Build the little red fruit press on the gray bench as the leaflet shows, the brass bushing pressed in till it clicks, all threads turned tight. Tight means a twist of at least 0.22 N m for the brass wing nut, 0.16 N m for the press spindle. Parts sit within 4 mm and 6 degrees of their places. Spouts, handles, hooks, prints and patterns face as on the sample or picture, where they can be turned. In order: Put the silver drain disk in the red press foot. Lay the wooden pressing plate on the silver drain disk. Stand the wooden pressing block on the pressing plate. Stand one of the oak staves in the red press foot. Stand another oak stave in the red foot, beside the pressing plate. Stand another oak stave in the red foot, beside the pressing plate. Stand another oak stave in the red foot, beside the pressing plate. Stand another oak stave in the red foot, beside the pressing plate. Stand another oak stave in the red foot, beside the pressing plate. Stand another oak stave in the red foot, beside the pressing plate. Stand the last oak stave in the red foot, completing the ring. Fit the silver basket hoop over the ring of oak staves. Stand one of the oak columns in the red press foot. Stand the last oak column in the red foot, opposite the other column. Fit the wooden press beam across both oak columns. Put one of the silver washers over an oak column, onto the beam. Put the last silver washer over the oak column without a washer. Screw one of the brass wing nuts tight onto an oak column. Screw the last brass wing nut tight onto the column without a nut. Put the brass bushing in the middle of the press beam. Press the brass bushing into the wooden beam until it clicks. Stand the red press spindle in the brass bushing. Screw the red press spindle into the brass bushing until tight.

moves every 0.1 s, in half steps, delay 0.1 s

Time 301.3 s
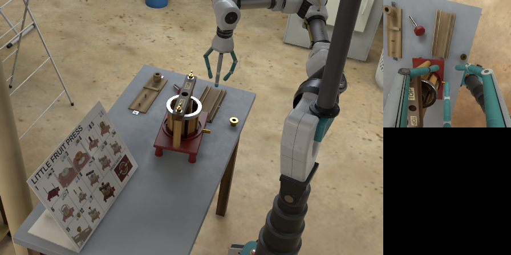C541 R552792653499600501578501437050t500469700i527516700m473516700e635723687

R588634495500506500500e590566504
R575636496e576562500
R555628498500504500500e550550498
R536612497
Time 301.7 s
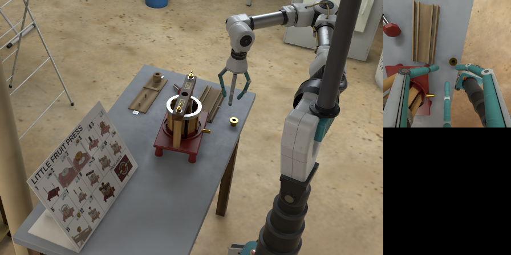C541 R566815653499600501576501435050t500469700i527516700m473516700e647733688

R520586498
R510560496
R503532497
R500514497
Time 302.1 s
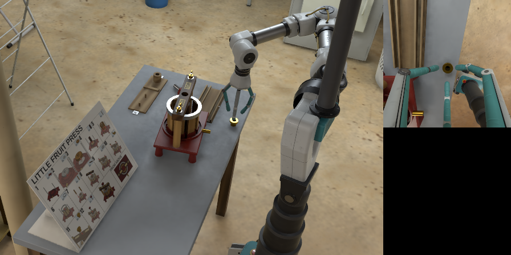C541 R569829652499600500575501434050t500469700i527516700m473516700e648736688

hold
hold
hold
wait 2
R500512497
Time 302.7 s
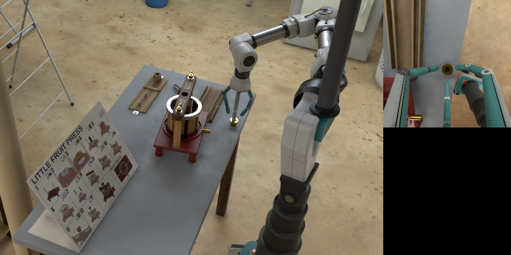C541 R569831653499600501575501434050t500469700i527516700m473516700e648737688

R501528499499498499500t500503500i497499500m503498500
R503538497t500505500i496498500m504497500
R501538499t500505500i496498500m504497500
R501526499t500505500i496497500m504498500
